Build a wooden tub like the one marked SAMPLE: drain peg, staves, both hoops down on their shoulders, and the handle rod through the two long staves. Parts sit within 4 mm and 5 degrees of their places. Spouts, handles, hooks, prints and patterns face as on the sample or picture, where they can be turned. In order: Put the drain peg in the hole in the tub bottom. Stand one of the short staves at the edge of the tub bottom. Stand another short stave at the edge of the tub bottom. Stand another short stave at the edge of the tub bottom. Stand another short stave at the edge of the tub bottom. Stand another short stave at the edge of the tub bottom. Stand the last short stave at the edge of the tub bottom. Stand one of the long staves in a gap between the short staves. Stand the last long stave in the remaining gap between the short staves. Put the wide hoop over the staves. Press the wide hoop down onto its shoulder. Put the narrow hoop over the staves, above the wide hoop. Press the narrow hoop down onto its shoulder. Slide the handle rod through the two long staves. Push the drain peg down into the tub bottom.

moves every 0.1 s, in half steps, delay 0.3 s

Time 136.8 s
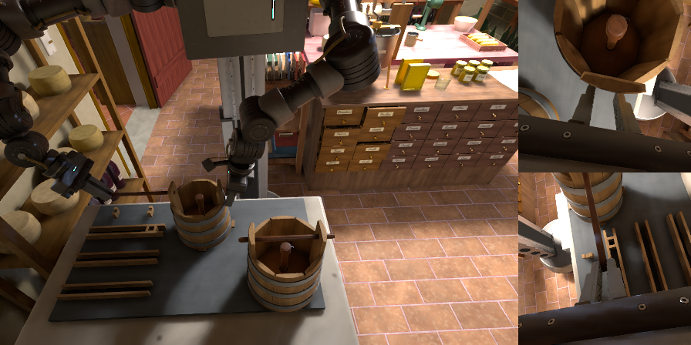C545 R394650385558582501501500400009e341554433 L477659387470595499498500600027e550560397

R555500503
R562498502
R566498500
R566498500
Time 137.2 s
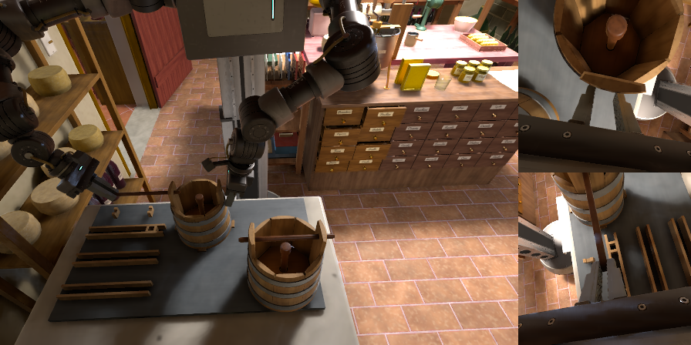C545 R399650385557582501501500400009e341554432 L477659387470595499498500600027e550560397

R568500502499500499500e515508473
R565500502e517508471
R555498501
R542498502
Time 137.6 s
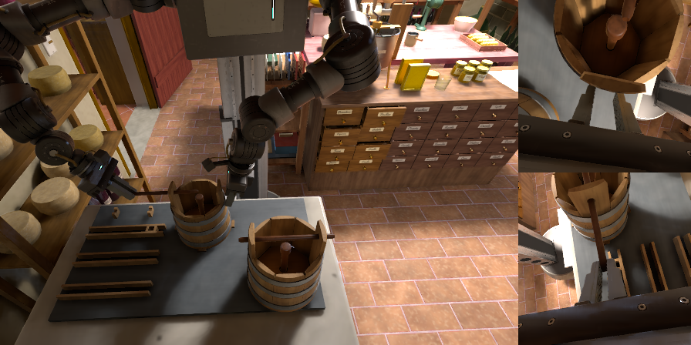C545 R413650386557582501501500400009e343557428 L477659387470595499498500600027e550560397

R524500501
R510500501
hold
hold
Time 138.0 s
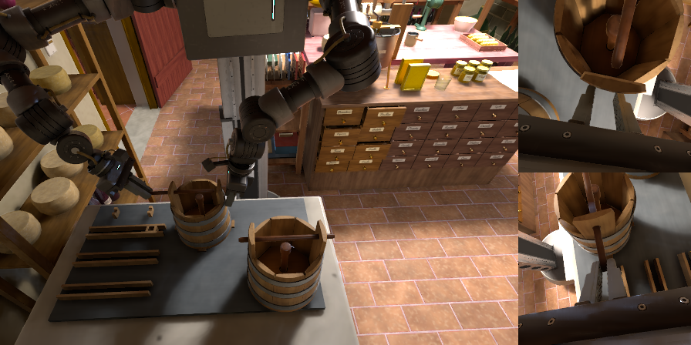C545 R423650386558582501502500400009e346559424 L477659387470595499498500600027e550560397

R506500500
R511500500
R516498501
R516498501
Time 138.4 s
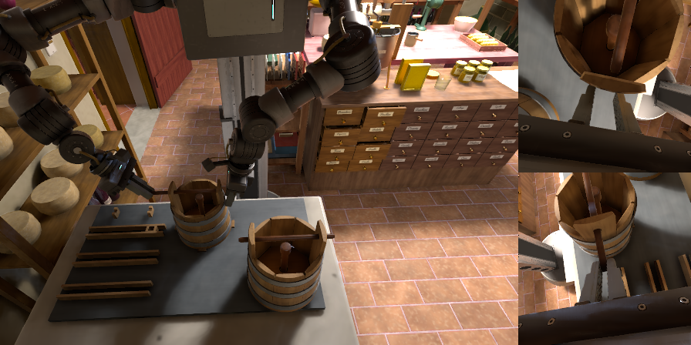C545 R424650386558582501501500400009e347559423 L477659387470595499498500600027e550560397

R518500501
R521500501
R524500501
R524498501
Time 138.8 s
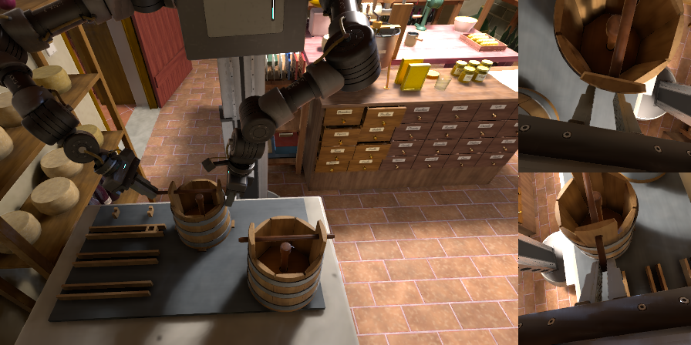C545 R426650386558582501502500400009e347560422 L477659387470595499498500600027e550560397

R524498501
R521500501
R514500500500500500500
hold
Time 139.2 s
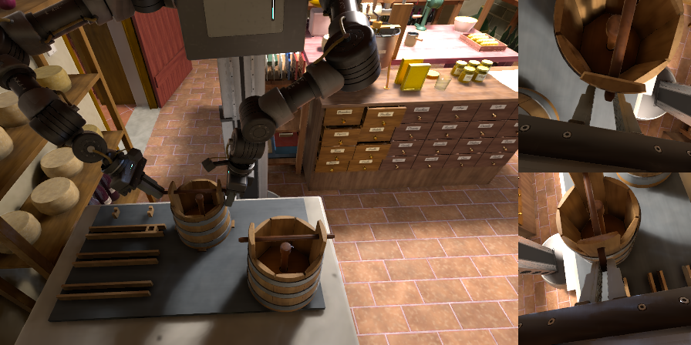C545 R432650386558582501501500400009e350561419 L477659387470595499498500600027e550560397

hold
hold
R500500500500500500519
hold
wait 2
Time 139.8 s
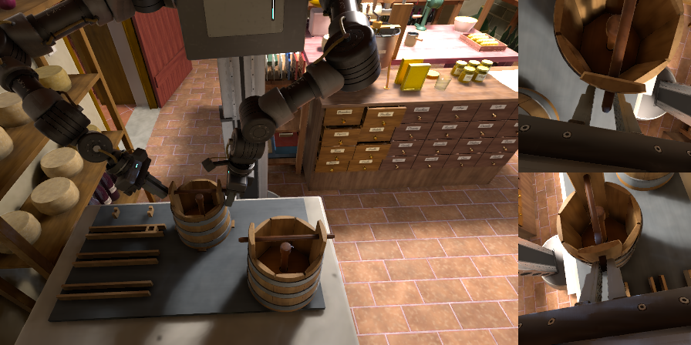C545 R434650386558582501501500400009e350562418 L477659387470595499498500600027e550560397

hold
hold
hold
hold
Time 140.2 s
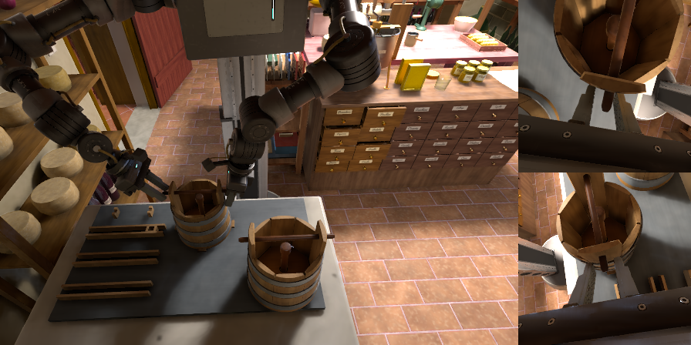C545 R434650386558582501501500400028e350562418 L477659387470595499498500600027e550560397

R487492502500502500500 L514492500500500506500
R473484502500502497540 L530484501500500514540
R463474501498504493540 L541468501499500521540
R462468502500504492540 L542454502500500525540
R460462506500504492540 L540432502499500530540
R459458508500504492532 L534416502500500534528
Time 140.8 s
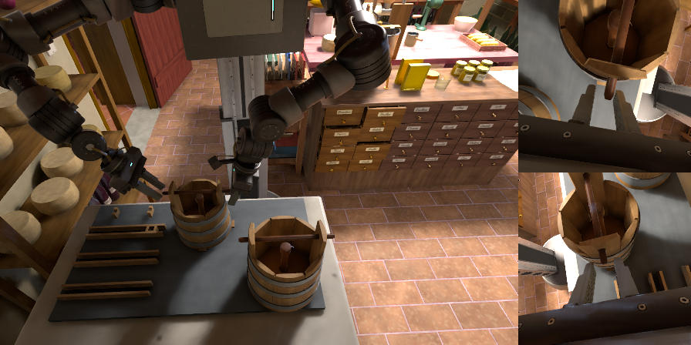C545 R429647386560580499500499400034e347559422 L482656387463593499498500600037e561560397

R460456506500504492500 L528408500499500535500
R465460508500502492500 L525416502500500531500
R473470507501502493500 L521434501500500525500
R482480505500502494500 L514452500500500517500e545486516
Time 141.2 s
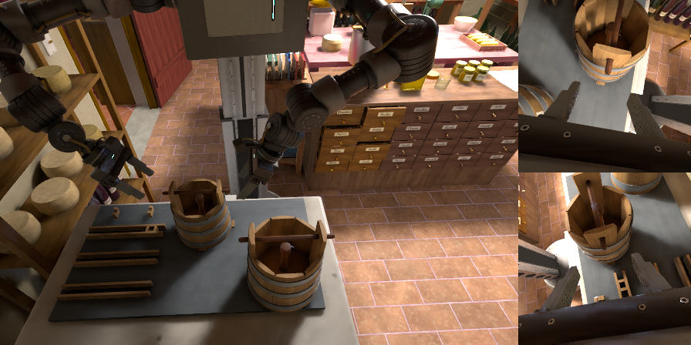C545 R422640387564577498497499400080e343555429 L488643387446584498498501600077e578557399

R492490500 L506476500500502508500e523490508
R496496499 Le504496501
L499500501501500501500
L500500500
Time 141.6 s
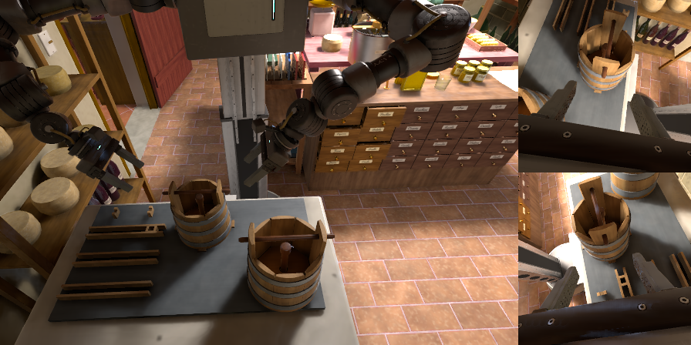C545 R417634388567574497496499400080e339551436 L492630388433574498498501600079e594553404

hold
hold
R513502501502498507500
R525506500500498514462
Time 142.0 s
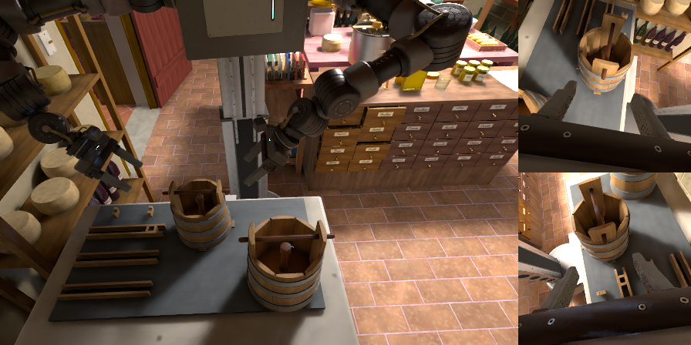C545 R416634388567574497496499400080e339551436 L492630388433574498498500600079e594553404

R545506497500498523500
R558508498502498530500
R566508498502496535500
R569510498501496537500
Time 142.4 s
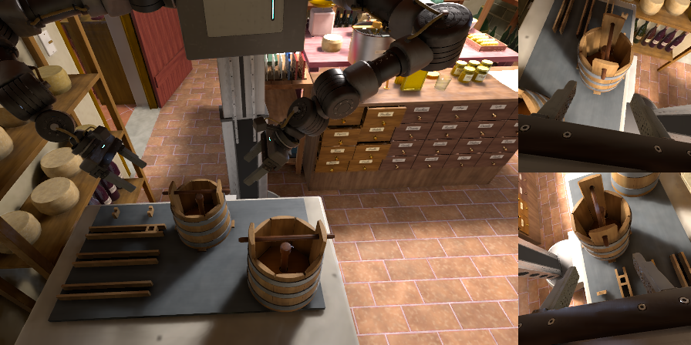C545 R420635388562578497496500400078e340551433 L492630388433574498498500600079e594553404

R571510496501496537500e585510387
R571512499501496537500e603506383
R571514496501496537500e623504382 L500500500
R572518498499496535500e637504391
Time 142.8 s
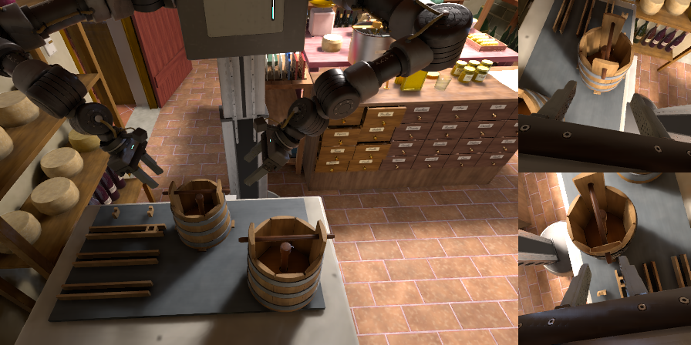C545 R433637388542591499499500400042e350555417 L492630388433574498498500600079e594553404

R571522496499498535500e648492399
R566524498499498533500e654478413
R551520499500498525500e631468437
R534514500499498518500e597472460
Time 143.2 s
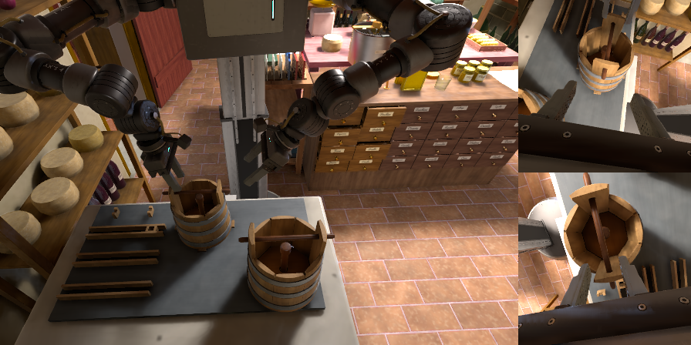C545 R447640387519598500502500400042e373556394 L492630388433574498498500600079e594553404

R516506501e552480481
R503502503500500503500e520494494
R499500501e504496499
hold
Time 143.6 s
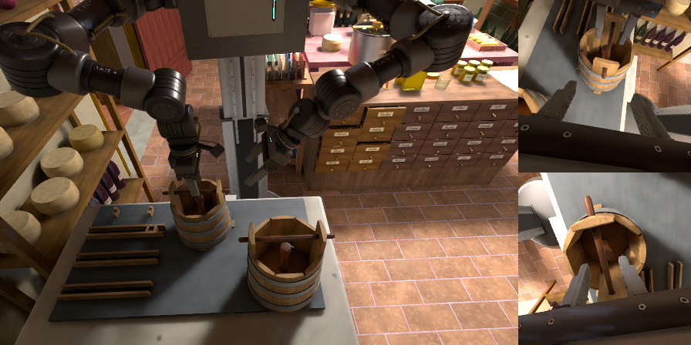C545 R457644386502600499503499400042e401551380 L492630388433574498498500600079e594553404

hold
hold
hold
R500514500
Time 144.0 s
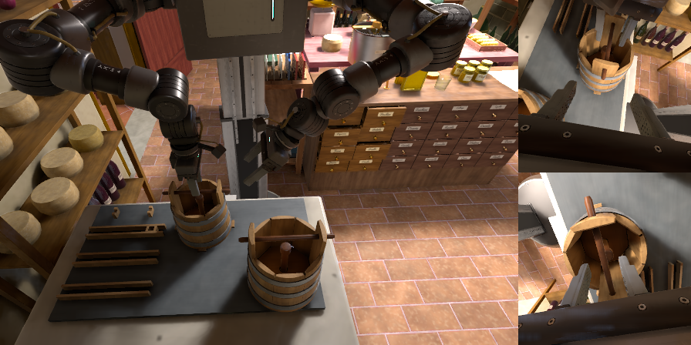C545 R457644386502600500503500400042e402550380 L492630388433574498498500600079e594553404

R499530499
R499540499
R500540497
R500538500
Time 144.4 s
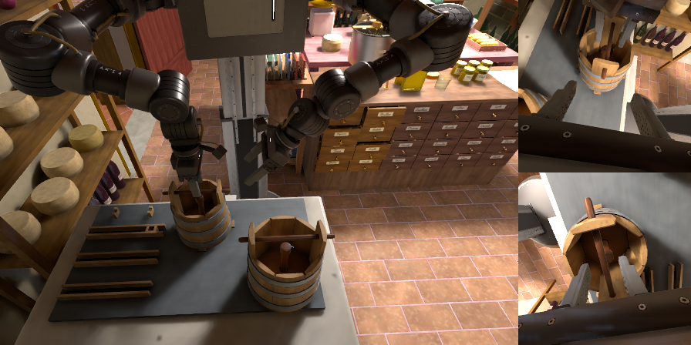C545 R457647386502600500503500400042e402552380 L492630388433574498498500600079e594553404

R500534500
R500520500
hold
R500500500
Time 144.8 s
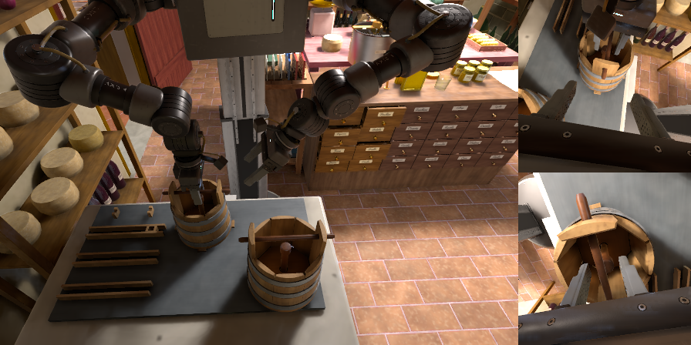C545 R457654386502600500503500400042e402557381 L492630388433574498498500600079e594553404

R500500500500500500460
R500500500500500500460
R500500503500500500460
R500500503500500500462
hold
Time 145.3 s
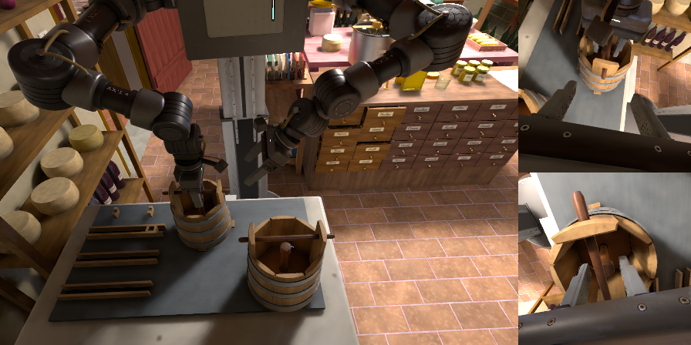C545 R457656386502600500503500400042e402559381 L492630388433574498498500600079e594553404

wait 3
R497502503
R493502504
R492504506
R490504507
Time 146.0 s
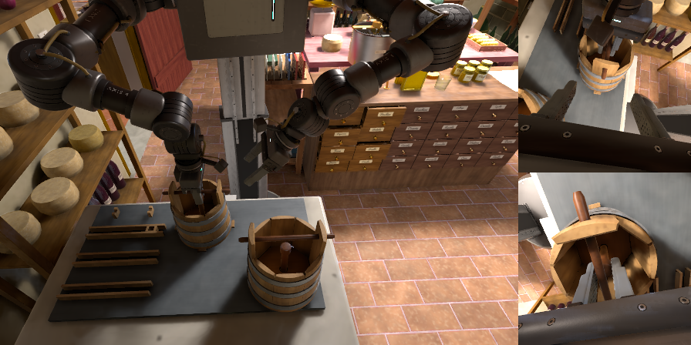C545 R457656386502600500503500400021e402559381 L492630388433574498498500600079e594553404

hold
hold
hold
R494504503
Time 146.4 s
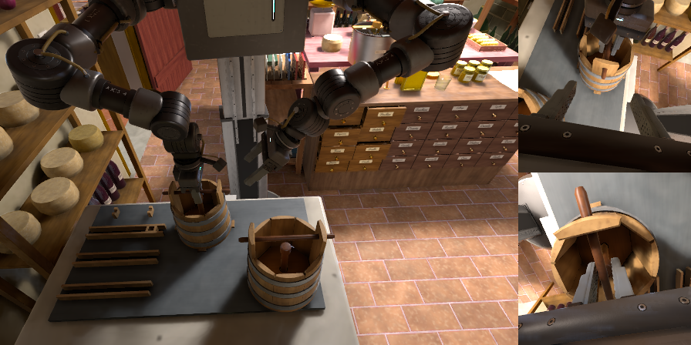C545 R456656387502600499503499400021e401559381 L492630388433574498498500600079e594553404

R493504504
hold
R493504504
hold
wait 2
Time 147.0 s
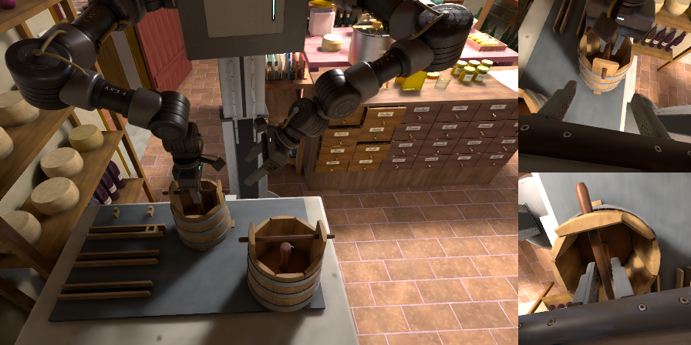C545 R456656387502600499503499400021e400559382 L492630388433574498498500600079e594553404

R500502500501500501510
R501500499501500501508
hold
hold
hold
